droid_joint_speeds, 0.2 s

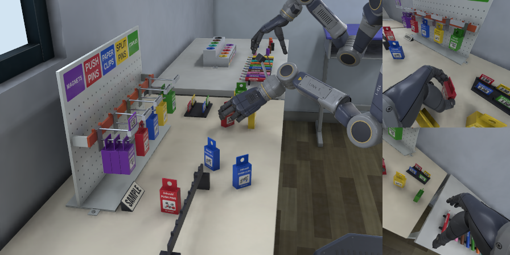R joints 66 46 -50 114 42 -98 10, 462 -324 982, 0 0 -100, 100 0 0, 96, tips 15 -12 123, 21 106 124, 4 106 125, -13 107 122, -28 104 102. L joints -21 20 -19 84 -38 -67 115, 574 -6 848, 57 -42 -71, -59 -81 0, 40, tips 15 -17 125, 24 -72 125, 7 -72 125, -10 -40 65, -21 -39 59. Torso joints 570. Base. Camera 385 1330 1388, 21 -89 -40, -98 -22 -3

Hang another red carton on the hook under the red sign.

[0.00, 0.00, 0.00, 0.00, 0.00, 0.00, 0.00, 0.00, 0.000, 0.000, 0.000, 0.000, 0.000, 0.000, 0.000, 0.000, 0.000, 0.000, 0.000, 0.000, 0.000, 0.000, 0.000, 0.07, 0.06, 0.06, 0.17, 0.10, -0.13, -0.22, 0.74, 0.000, -0.007, 0.000, 0.000, 0.007, -0.001, 0.000, 0.009, -0.003, 0.000, 0.000, -0.005, -0.001, 0.000, -0.008, 0.000, 0.000, 0.000, 0.00]
